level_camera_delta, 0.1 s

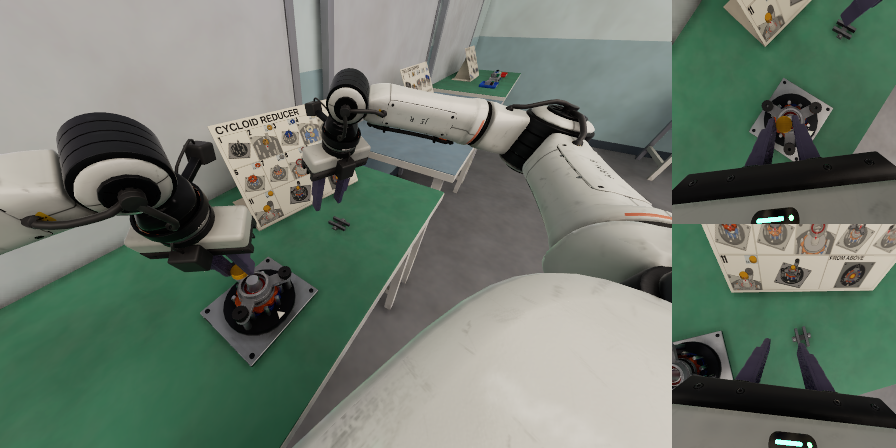R -21 333 454, -16 95 26, 85 -1 53, 50. L -177 329 246, -3 94 33, 100 0 8, 30. Base. Camera 464, 0 67 74, 100 0 0

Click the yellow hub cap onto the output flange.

R500500500 L512513504501501500489 B500500500
